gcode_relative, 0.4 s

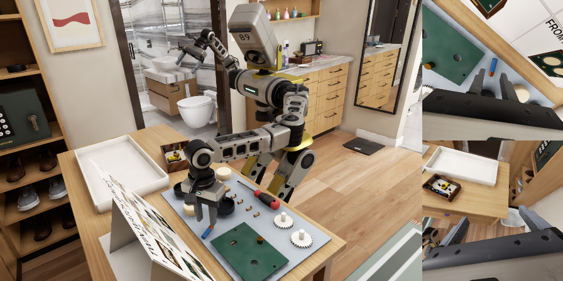R 266 -391 1155, 73 7 -68, 38 -86 33, 110. L 551 443 884, 0 0 -100, 57 -82 0, 34. Base. Camera 751 995 1408, -36 -83 -43, -90 43 -8

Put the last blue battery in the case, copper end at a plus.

T2 G91 G1 X0.3 Y1.3 Z-25.6 A0.0 B0.0 C-0.4 S33.6
